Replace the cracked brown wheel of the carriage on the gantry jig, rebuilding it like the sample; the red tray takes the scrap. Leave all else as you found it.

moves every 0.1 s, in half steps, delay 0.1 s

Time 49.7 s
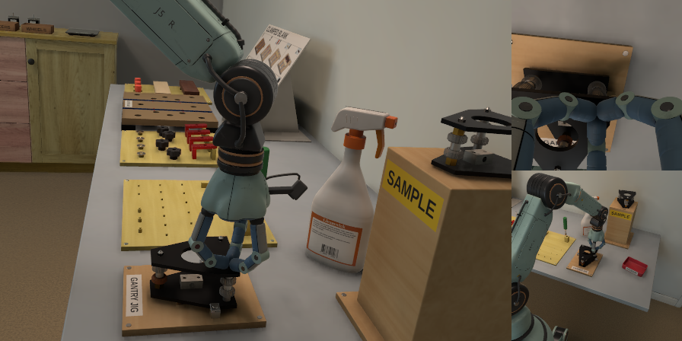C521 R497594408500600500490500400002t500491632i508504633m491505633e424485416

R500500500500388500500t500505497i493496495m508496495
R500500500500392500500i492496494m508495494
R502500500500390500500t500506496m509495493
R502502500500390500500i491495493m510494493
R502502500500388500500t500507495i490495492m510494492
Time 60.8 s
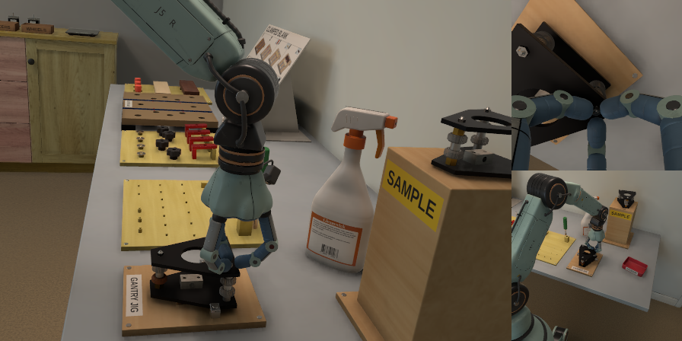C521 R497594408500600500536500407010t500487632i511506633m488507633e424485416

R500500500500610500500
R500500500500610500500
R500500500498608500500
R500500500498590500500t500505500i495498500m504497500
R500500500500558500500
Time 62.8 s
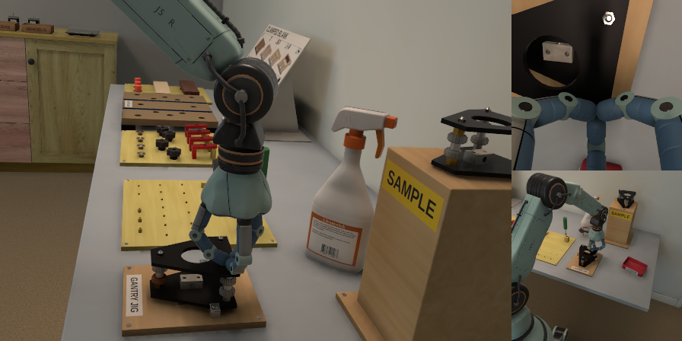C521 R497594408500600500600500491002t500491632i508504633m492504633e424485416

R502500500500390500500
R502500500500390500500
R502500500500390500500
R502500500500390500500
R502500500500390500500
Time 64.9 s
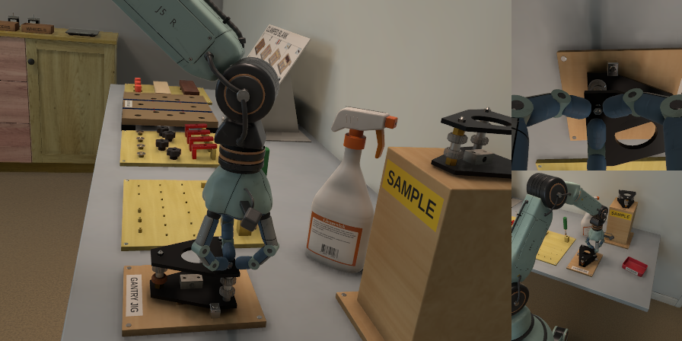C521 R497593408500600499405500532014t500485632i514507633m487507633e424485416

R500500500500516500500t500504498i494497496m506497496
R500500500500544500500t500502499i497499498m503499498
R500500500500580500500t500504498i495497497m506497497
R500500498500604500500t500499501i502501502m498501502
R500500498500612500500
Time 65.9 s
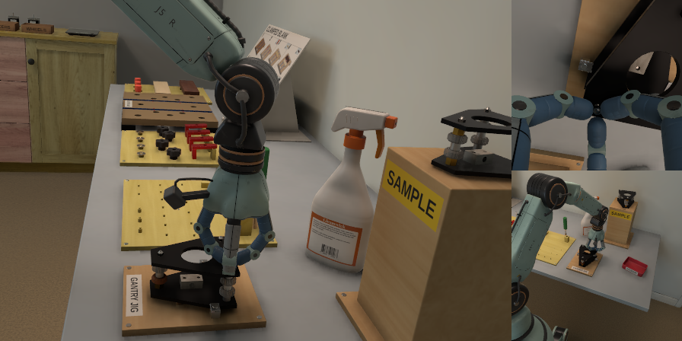C521 R497593408500600500515500599010t500487632i511507632m489506632e424485416

R500500500500612500500
R500500500500612500500
R500500500500610500500
R500500500500614500500
R500500500500612500500
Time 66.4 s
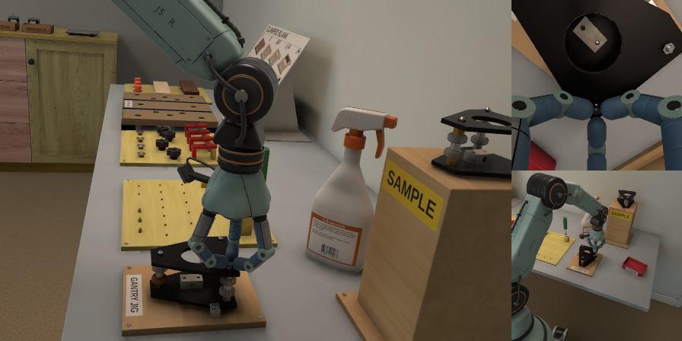C521 R497593408500600500594500535010t500487632i511507632m489507632e424485416

R500500500500612500500
R500500500500612500500
R500500500500612500500
R500500500500612500500
R500500500500612500500
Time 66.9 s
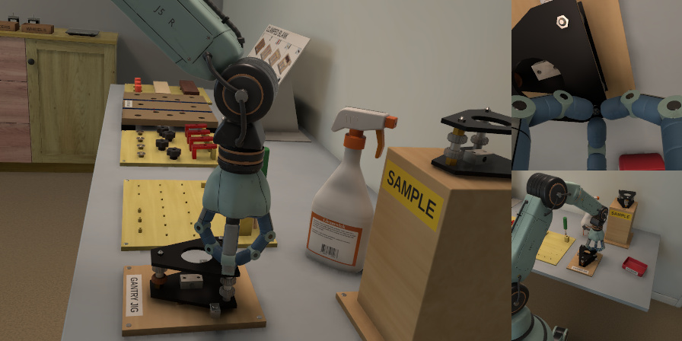C521 R497593408500600500576500435010t500487632i511507632m489507632e424485416

R500500500500612500500
R500500500500610500500
R500500500500610500500
R500500500500612500500
R500500500500614500500
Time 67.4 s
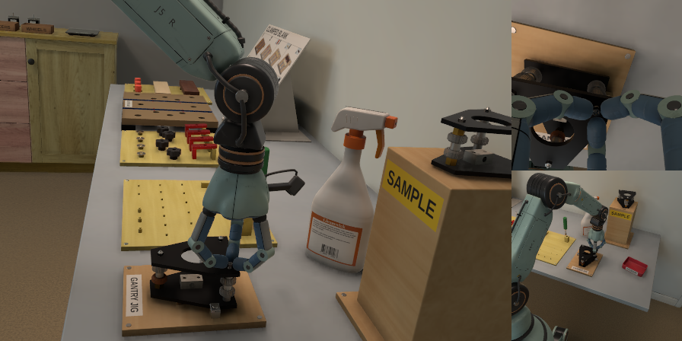C521 R497593408500600500482500402010t500487632i511507632m489507632e424485416

R500500500500592500500t500505500i496498500m504498500
R500500500500556500500
Ri496498500m504498500
R500500500500494500500t500504500i496497500m504498500
R500500500500460500500t500499500i496497500m499500500
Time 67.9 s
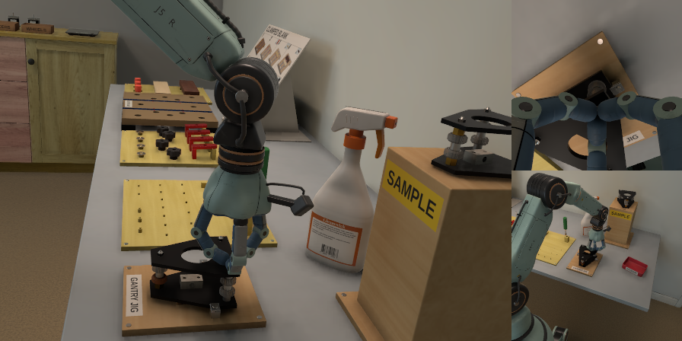C521 R497593408500600500424500435003t500491632i508505632m491505633e424485416

R500500500500420500500t500500499i499499499m501499499
R500502500500394500500t500503497i495497496m505497496
R500502502500390500500t500507495i492495492m509495493
R500500500500390500500t500509494i490494491m511493491
R500500500500388500500
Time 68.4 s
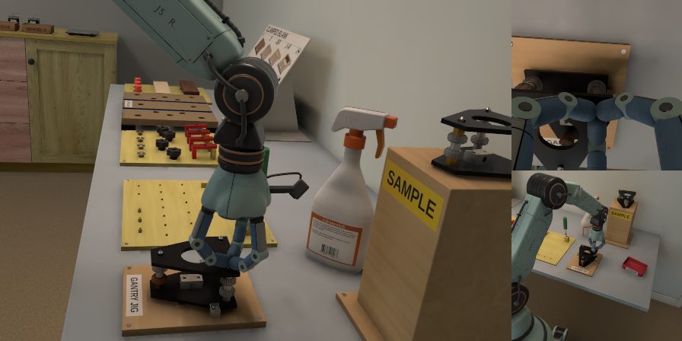C521 R497593408500600500487500401002t500491632i507504633m492505633e424485416

R500500500500388500500
R500500500500390500500
R500500500500386500500
R500500500500388500500
R502500500500388500500
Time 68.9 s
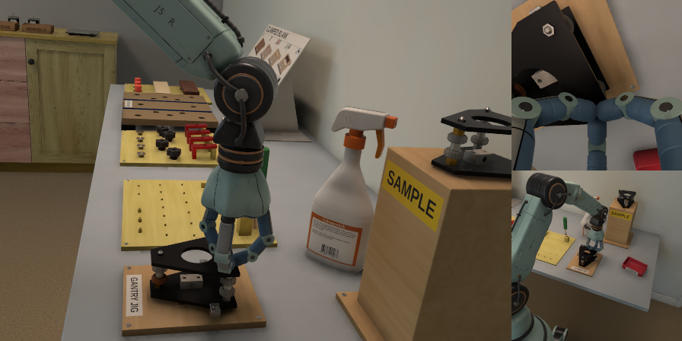C521 R497593408500600500580500440002t500491632i507504633m492505633e424485416

R502500498500388500500
R502500498500388500500
R502500500500388500500
R502500500500388500500
R502500500500390500500
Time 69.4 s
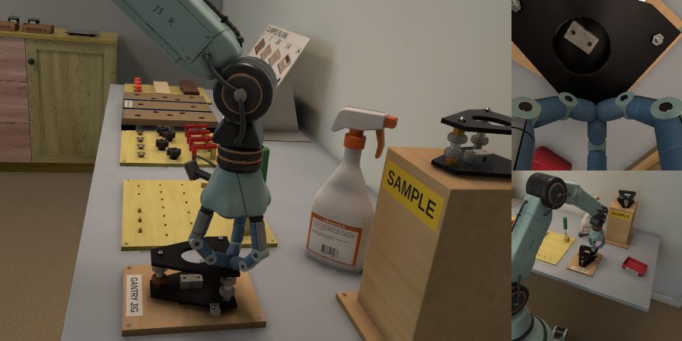C521 R497593408500600500591500541002t500491632i507504633m492505633e424485416

R502500500500388500500
R502500500500388500500
R502500500500388500500
R504500500500386500500
R504500500500390500500
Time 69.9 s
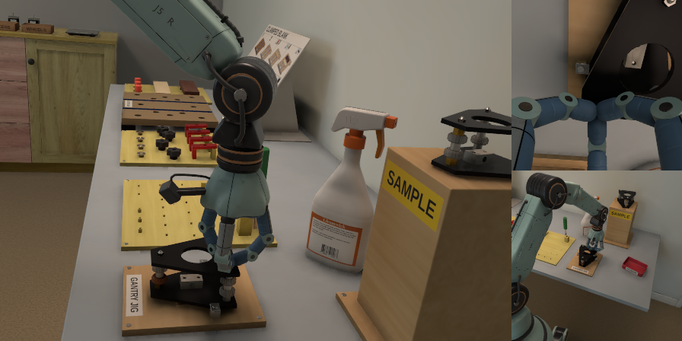C521 R497593408500600500510500600002t500491632i507504633m492505633e424485416

R502500500500390500500
R502500500500388500500
R502500502500388500500
R502500502500408500500t500504497i494497496m505496496
R502500502500442500500t500499500i499500500m501500500
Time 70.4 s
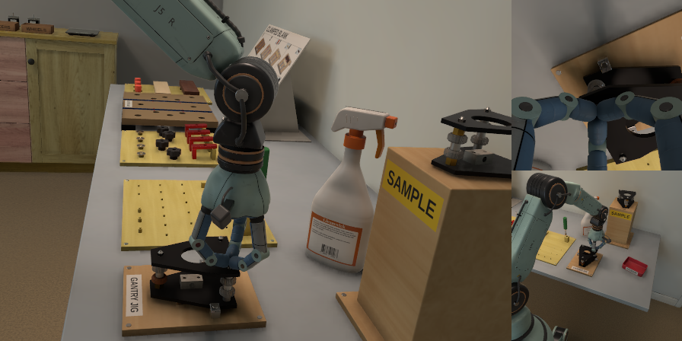C521 R497593408500600500418500558002t500491632i508504633m492505633e424485416

R502500502500472500500t500498500i502501500m498501500
Rt500495500i504502500m496502500
R500502500500498500500t500494500i506503499m495503500
R500500500m496502500
Ri503502500
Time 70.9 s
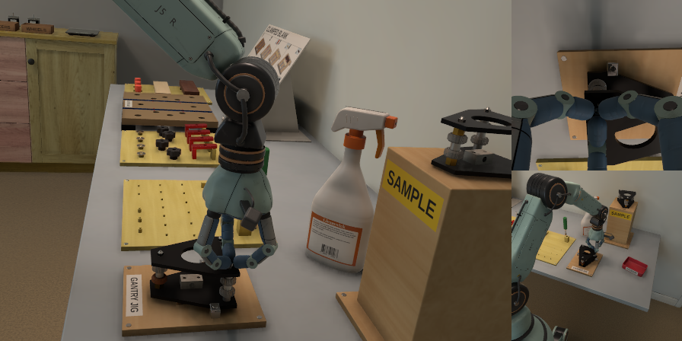C521 R497593408500600500405500532009t500487632i511506633m489507633e424485416

R500500500i501501500m499500500
hold
R500500500500506500500t500502500i498499499m502498499
R500500500500516500500t500504498i495497497m505497497
R500500500500544500500t500502500i498499499m502499499
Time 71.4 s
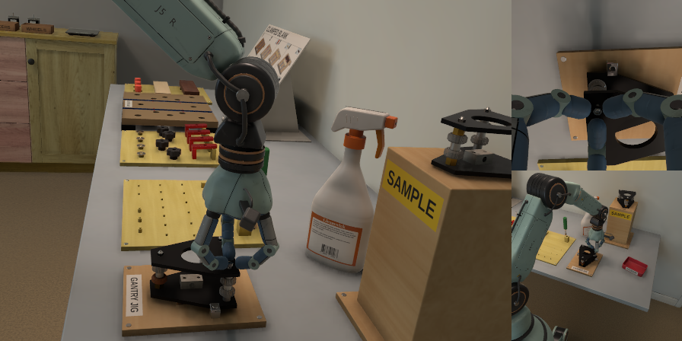C521 R497593408500600500406500535013t500486632i513507632m488507632e424485416

R500500500500580500500t500504498i494497497m505497497
R500500500500604500500t500499501i501501502m498501502
R500500500500612500500m498501502
R500500500500612500500
R500500500500612500500
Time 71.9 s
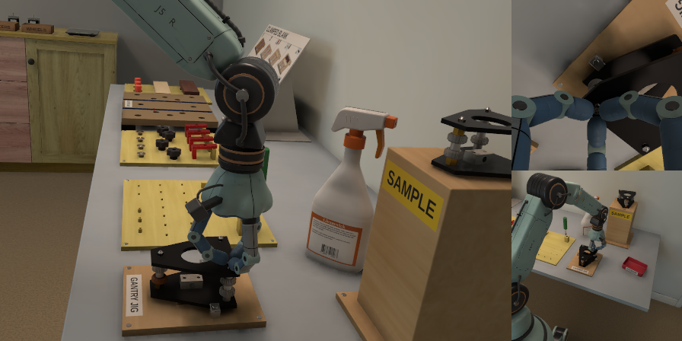C521 R497593408500600500464500593009t500487632i510506632m489506632e424485416

R500500500500610500500
R500500500500610500500
R500500500500612500500
R500500500500612500500
R500500500500612500500
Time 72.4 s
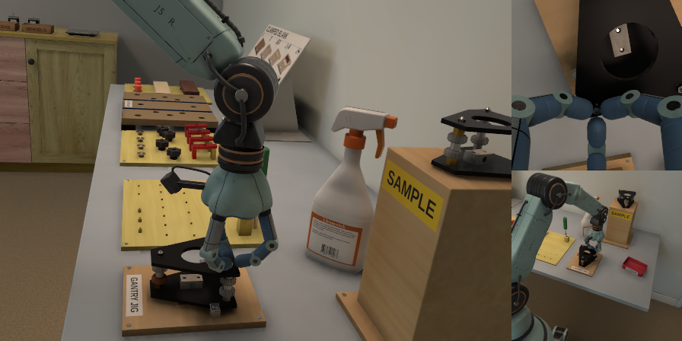C521 R497593408500600500564500577010t500487632i511507632m489507633e424485416

R500500500500610500500
R500500500500612500500
R500500500500612500500
R500500500500610500500
R500500500500610500500
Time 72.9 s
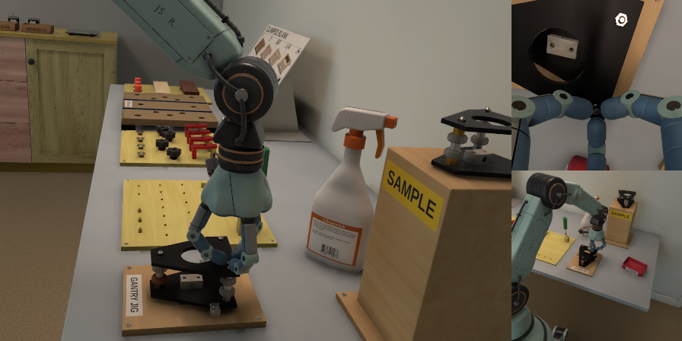C521 R497593408500600500598500482010t500487632i511507632m489507633e424485416

R500500500500612500500
R500500500500614500500
R500500500500612500500
R500500500500612500500
R500500500500610500500
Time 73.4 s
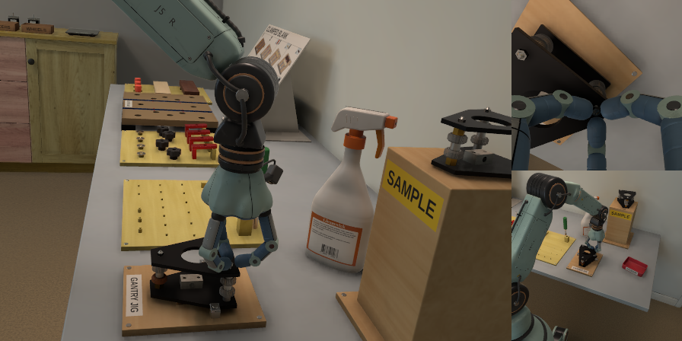C521 R497593408500600500533500405010t500487632i511507632m489507633e424485416

R500500500500610500500
R500500500500612500500
R500500500500614500500
R500500500500592500500t500505500i496498500m504497500
R500500500500558500500
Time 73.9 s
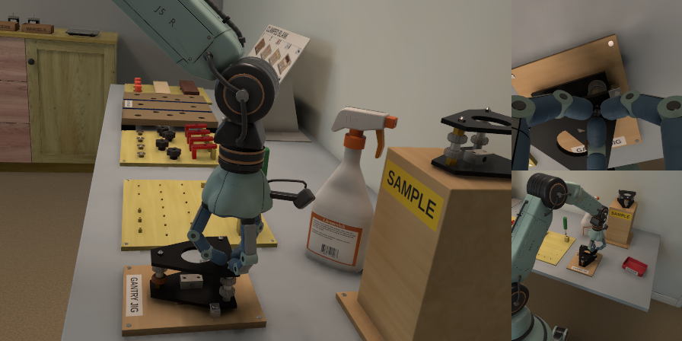C521 R497593408500600500435500424010t500487632i511507633m489507633e424485416

Ri496497500m505497500
R500500500498494500500t500504500i496497500m505498500
R500500500500458500500t500504501i500499500m500500499
R500502500500420500500t500501498i497498497m504499497
R500502500500394500500t500503497i494497495m506497495
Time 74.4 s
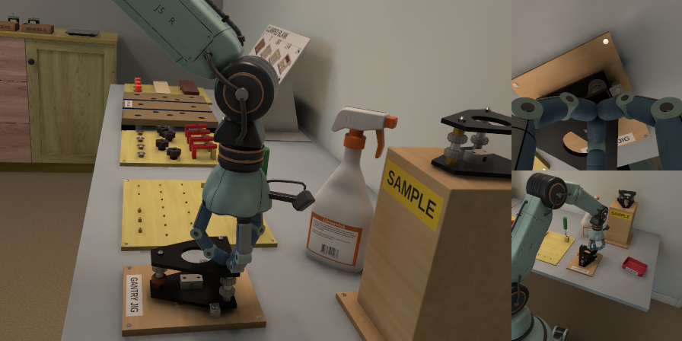C521 R497593408500600500439500421002t500492634i508505634m492505634e424485416

R500502498500388500500t500503496i493496495m507496495
R500500500500388500500t500505497i492496495m508495495
R502500500500388500500t500506496i491496494m509495494
R502500500500388500500t500507496m510495494
R502502500502388500500t500507495i490495493m511495493
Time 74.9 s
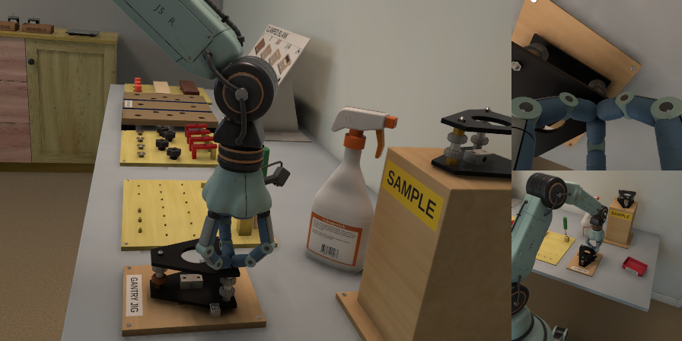C521 R497593408500600500539500408002t500491633i508504633m492504633e424485416

R502502500502390500500t500508495i489495492m511494492
R500502500500388500500
R502502500500390500500t500509493i488494490m512493490
R502502500500388500500
R502502500500388500500
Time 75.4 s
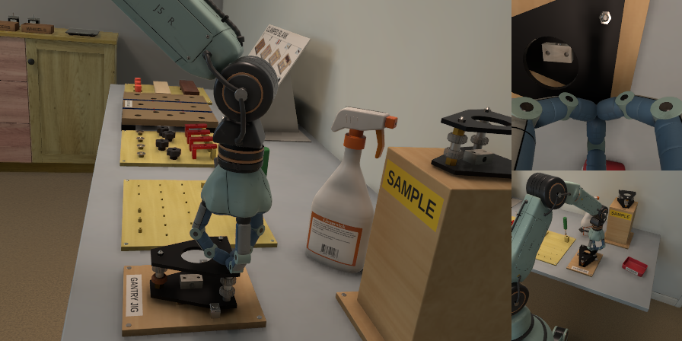C521 R497593408500600500599500488002t500492633i508504633m492504633e424485416

R502502500500388500500
R502502500500388500500
R502502500500390500500
R502502500500390500500
R502500500500388500500
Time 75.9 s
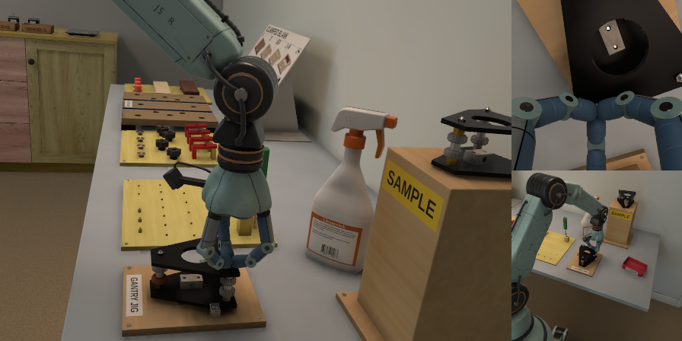C521 R497593408500600500559500581002t500492633i508504633m492504633e424485416

R502500500500388500500
R502500500500390500500
R502500500500388500500
R502500502500390500500
R500500502500390500500
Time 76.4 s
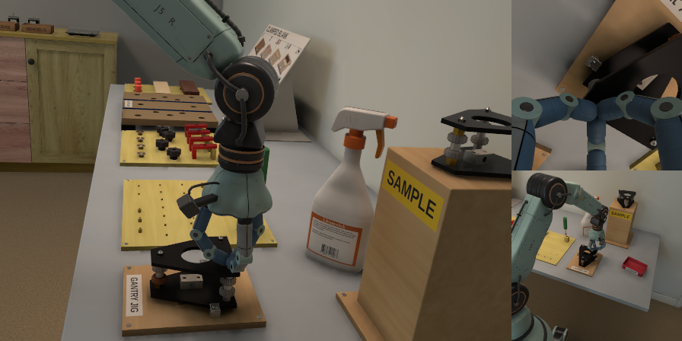C521 R497593408500600500458500591002t500492633i508504633m492504633e424485416

R500500500500390500500i487495490m512493491
R500500500500408500500t500505497i493497496m506496496
R500500500500442500500t500499500i500499500m501500500
R500500500500470500500t500498500i502501500m498501500
Rt500495500i504502500m496502500
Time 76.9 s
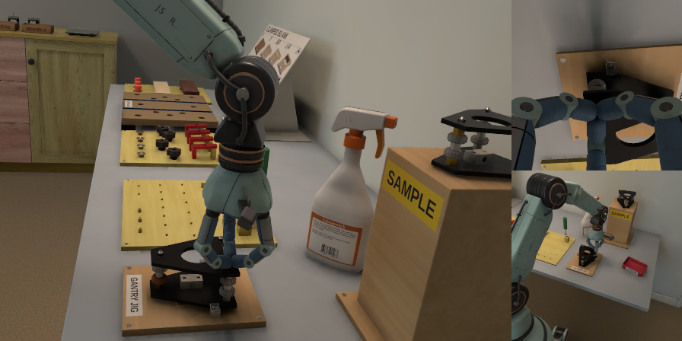C521 R497593408500600500406500534002t500491633i508504634m492504634e424485416

Rt500494500i506504500m494504500
Ri504503500
Ri502502499m498502499
hold
hold
R500504500
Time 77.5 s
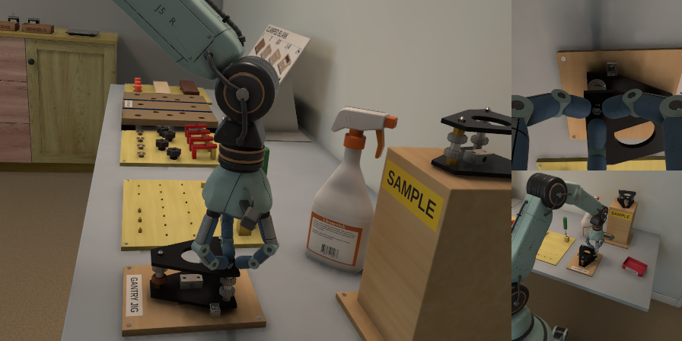C521 R497593408500600500405500532014t500485633i513507633m487508633e424485416

R500506500500502500500t500506500i496498500m504497500
hold
R500502500i496498500m504497500
Rt500505500i496498500m505498500
Rt500503500i496497500m505498500
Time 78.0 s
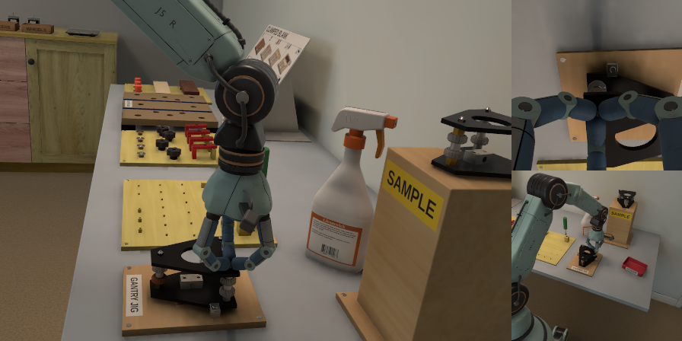C521 R497594408500600500406500533005t500491633i509505633m490505633e424486416

Rt500501499i498499499m502499499
Rt500503497i496497496m504497496
Rm504497495
Rm504498496
Ri496498497
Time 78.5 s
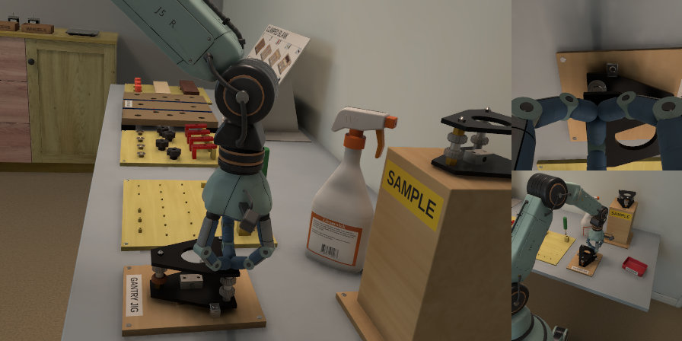C521 R497594408500600500406500533002t500492632i508505632m492505632e424486416

Rt500502498
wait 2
R500500500
R500498500
hold
R500496500
Rt500503498i495497496m505497497
Rt500504498i494497496m506497496
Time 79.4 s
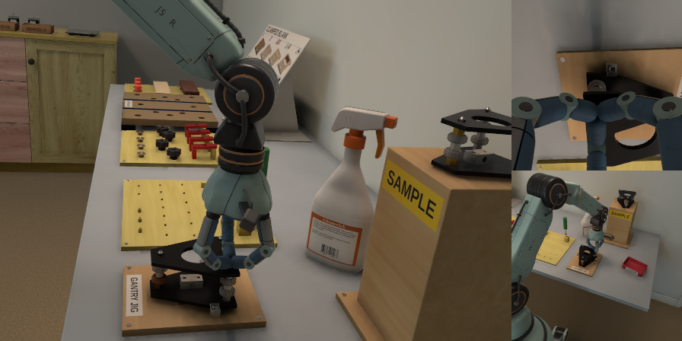C521 R497593408500600500406500533002t500492632i508505632m492505632e424485416

R502498500t500504497i494497495
Rm506496495
R500500500
hold
hold
R500494500
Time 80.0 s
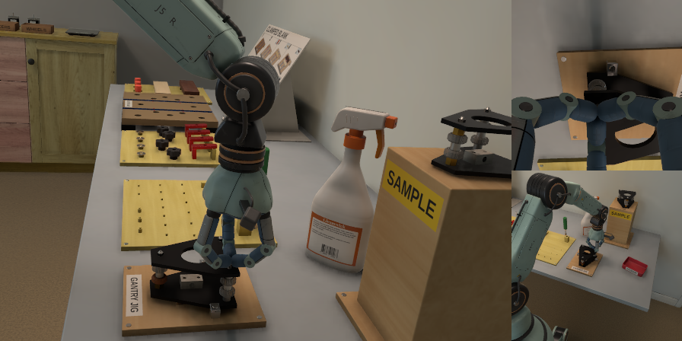C521 R497593408500600500406500533002t500492632i508505632m492505632e424485416

R500486502500502500500
R496478506500510500500
R489478514500522500500
R479488527500544500500
R472500537500562500500
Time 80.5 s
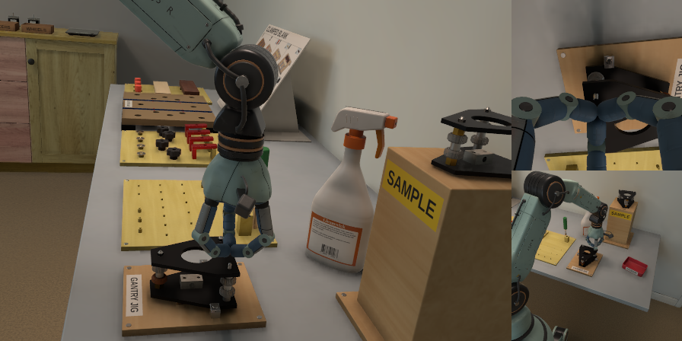C521 R496589409500600500409500541002t500492632i508505632m492505632e421483417

R468506539500568500500
R468506541500570500500
R468508541500572500500
R468508541500570500500
R468508541500572500500
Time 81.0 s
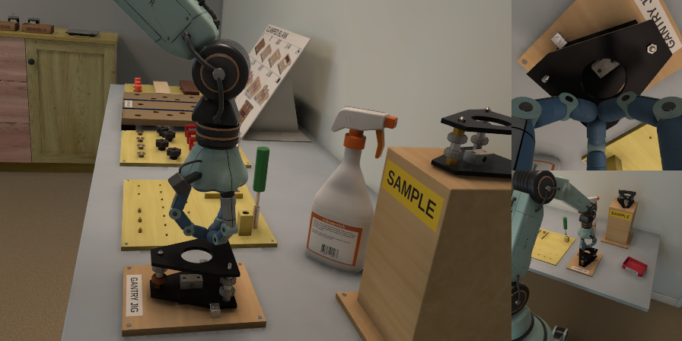C521 R487590420500600500451500587002t500492632i508505632m492505632e416479421

R468506543500572500500
R470508541502568502500
R472510537502564502500
R471514535500562500500
R472520537500564500500
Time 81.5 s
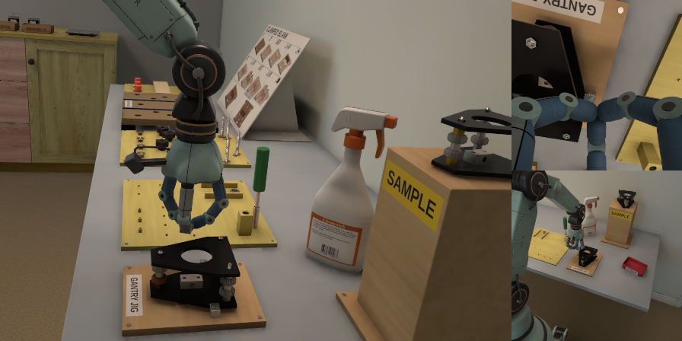C521 R479592431500600500514500599002t500492632i508505632m492505632e411476425

R472522537500566500500
R470522537500564500500
R470522539500564500500
R470522539502566500500
R472522537502566500500
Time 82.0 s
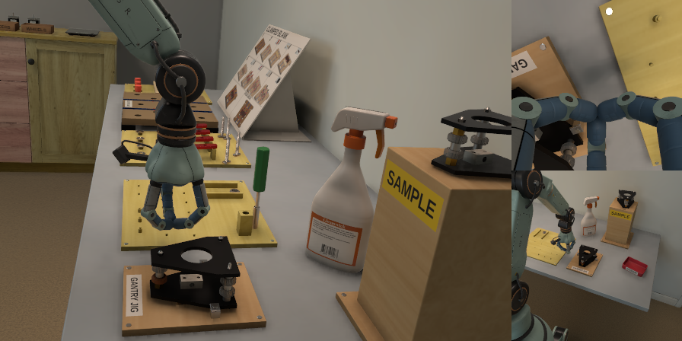C521 R471598442500600499568500573002t500492632i508505632m492505632e410476428

R470522537500566500500
R473526533500558500500
R477530529502548500500
R487532517502530500500
R494532506500514502500
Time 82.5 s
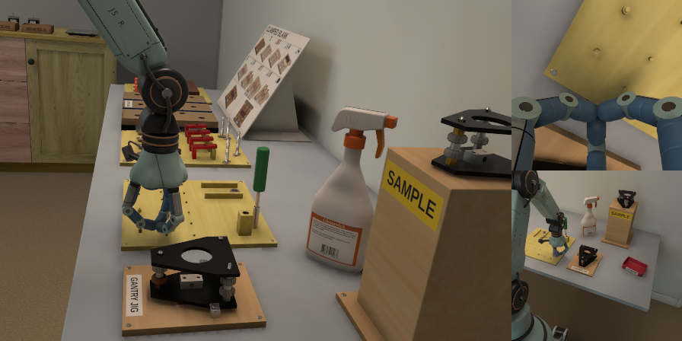C521 R463605451500600500597500526002t500492632i508505632m492505632e410477432

R500526502
R500516500500500500500
R500506500
hold
hold
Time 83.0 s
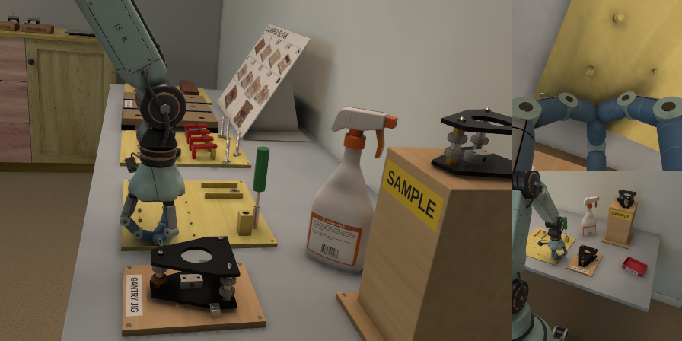C521 R462611452500600500598500520002t500492632i508505632m492505632e413480434

Rt500503498i495497496m505497496
Rt500501500i498499499m502499499
Rt500499500i501501500m499501500
Rt500497500i503502500m497502500
Rt500495500i505503500m495503500
Rt500495500i504502500m496502500
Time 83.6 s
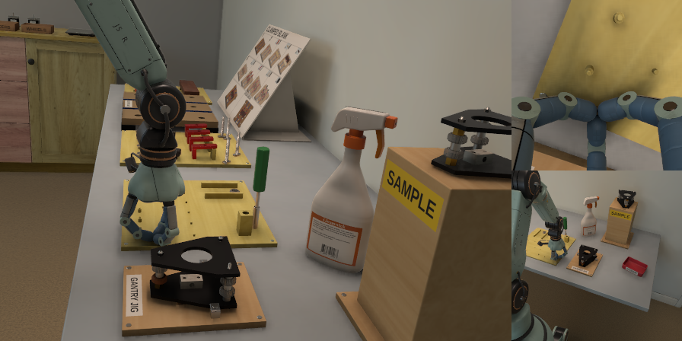C521 R463611452500600500598500520005t500490632i510506632m490505632e413480434

Rt500496500
hold
R500498500i501500501m500500501
R500488500
R500474498500504500500
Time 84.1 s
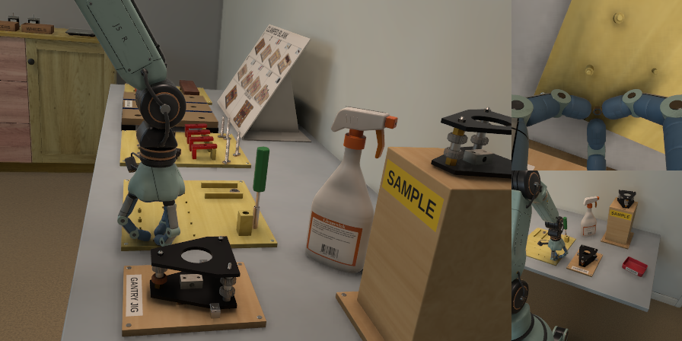C521 R463611452500600500598500520013t500485632i513507632m487507632e413480434

R503462486500526500500
R507458472500554500500
R510464458500578500500
R512472449500594500500
R512474445500602500500
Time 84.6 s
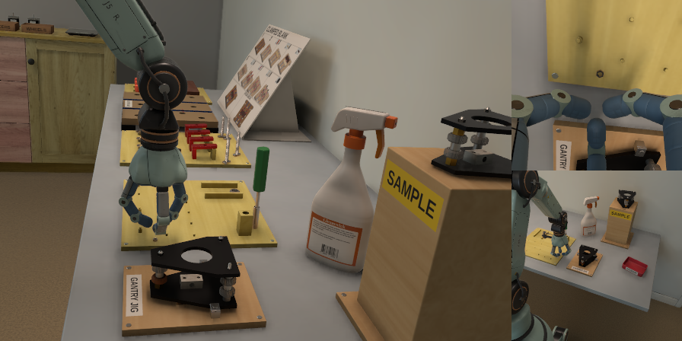C521 R464601445500600500596500474014t500485632i513507633m487507633e408475430

R512476445500602500500
R512476447498602500500
R514476447498602500500
R514476445498602500500
R512474445500602500500
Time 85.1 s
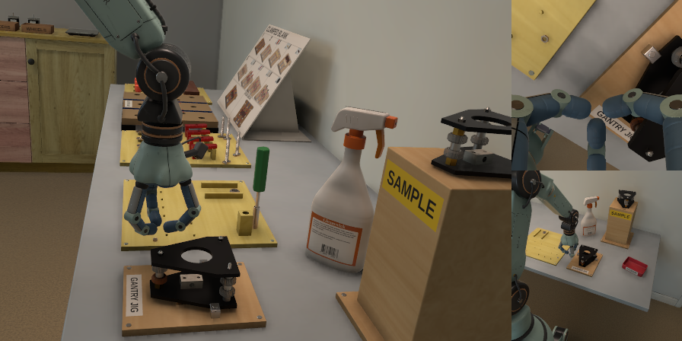C521 R468594430500600500533500406014t500485632i513507633m487507633e405472425

R512474447500602500500
R512478449498600500500
R512480451498592500500
R510482458498580500500
R507486470500558500500
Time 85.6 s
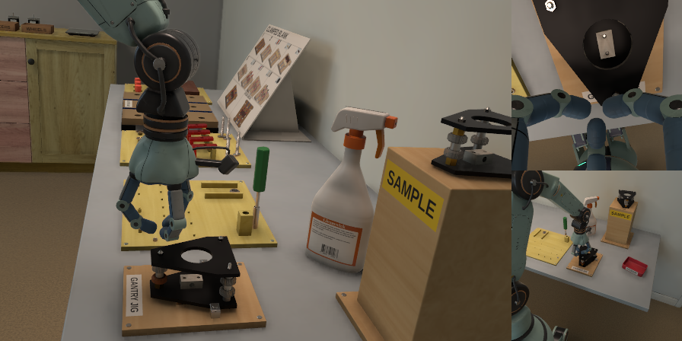C521 R471588416500600500445500417014t500485632i513507633m487507633e404471420

R505492482500536500500
R504496492498518500500
R500500498498506500500
hold
R500500500
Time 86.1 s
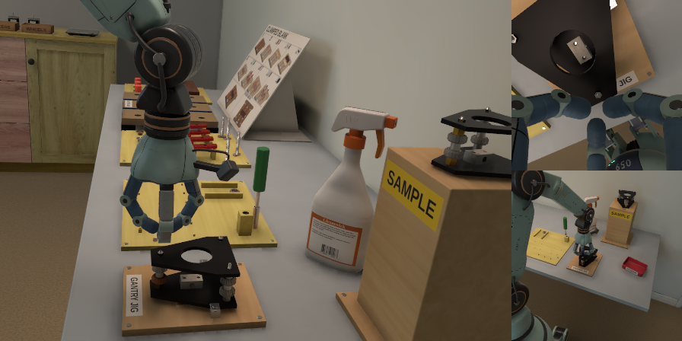C521 R472586413500600500426500433014t500485632i513507633m487507633e403471419

R500502500
R500510498
R500522498
R500528498
R500528500
R500524500
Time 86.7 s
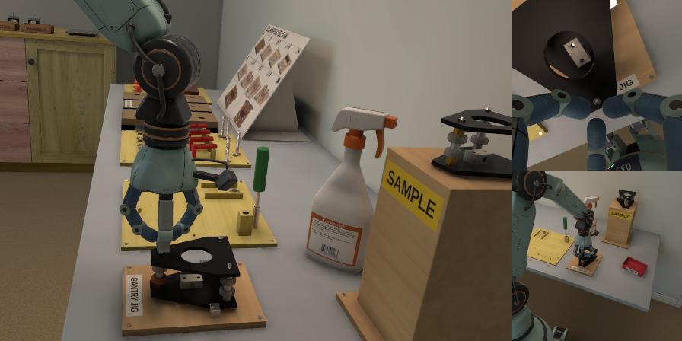C521 R472590412500600499426500432014t500485632i513507633m487507633e406472419

R498520500
hold
R500502500
Rt500505501i495498500m505498500
hold
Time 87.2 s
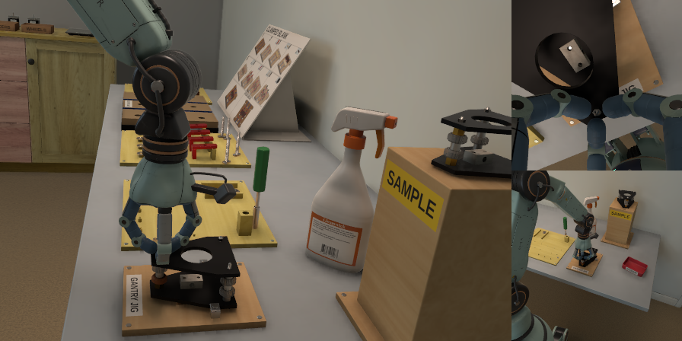C521 R472594412500600499426500432014t500485632i513507633m487507633e408474419

Ri495498500m505497500
Rt500505500i495497500m505497500
Rt500505500i495497500m500499500
Rt500501500i498498500m500500499
Rt500503496i495497495m506496494
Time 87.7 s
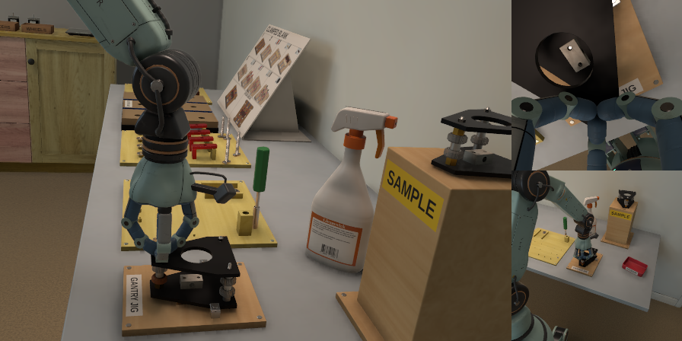C521 R472594412500600499426500432002t500491634i508505634m492505634e408473419

Rm507496495
Rt500505497i494496495m508496496
hold
Rt500506497i492496495m509496495
Rt500506496i492495494m509495494
Rt500507496i491495493m510494494
Rt500507495i490494492m511494493
Rt500508494m511494492
Ri489494491m512493491
Rt500509494i488493490m513493491
hold
Rt500510493i486492489m514492490
Ri486492488m515492489
Rt500511492i485492487m515491488
Ri484491486m516491487
Rt500512491
Ri483491485m517490486
Rt500513490i483490484m518490485
Ri482490483
Rt500514489i481490482m519489484
hold
Rt500515488i480489481m520489482
hold
Rt500516487i479488479m521488481
Ri479488478m522488480
R500504500502498500500
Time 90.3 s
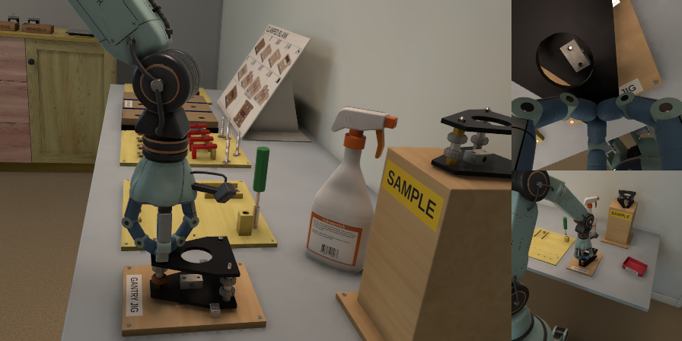C521 R472594412500600500426500432001t500492633i507505634m492505634e408473419

R500504500502492500500t500517486i477488477m523487479
R500504500500488500500i477487476m523487478
R500504500498482500500t500518485i477487475m524487477
R500504500500476500500t500518484i476486474m525486476
R500504500500470500500
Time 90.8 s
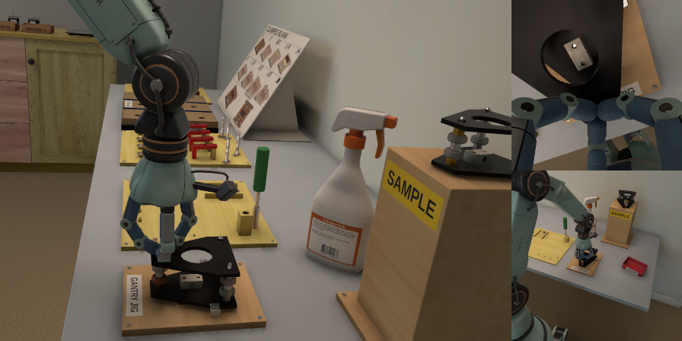C521 R472594412500600500434500425001t500492633i507505633m492505634e408473419

R500504500500460500500t500519483i475486472m526486474
R500504500500448500500
R500504498500434500500i474485471m526485473
R500502498500422500500t500520482i474485470m527485472
R500504500500406500500
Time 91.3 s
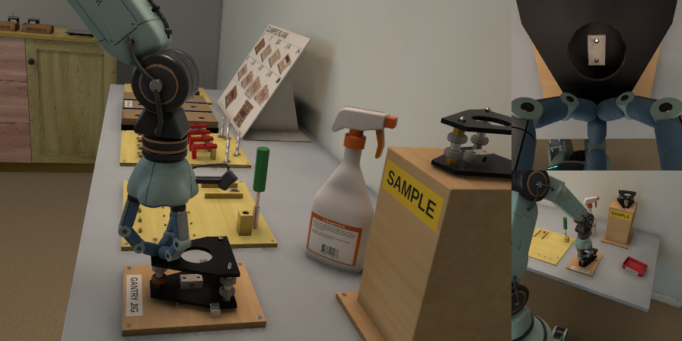C521 R472594412500600500476500403001t500492633i507505634m492505634e408473419

R500504500500390500500t500521481i473485468m528485471
R500504498500384502500
R500504498500384502500
R502504498500382500500
R502504498500382500500
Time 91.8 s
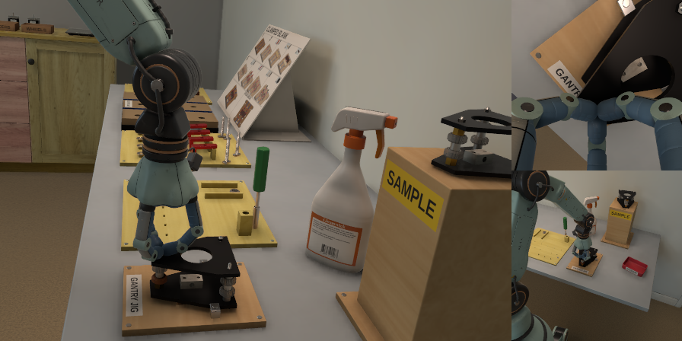C521 R472594412500600500572500430001t500492633i508505633m492505634e408473419

R502504498500384500500
R502504500500384500500
R502504500500382500500
R502504500500382500500
R502504500500380500500
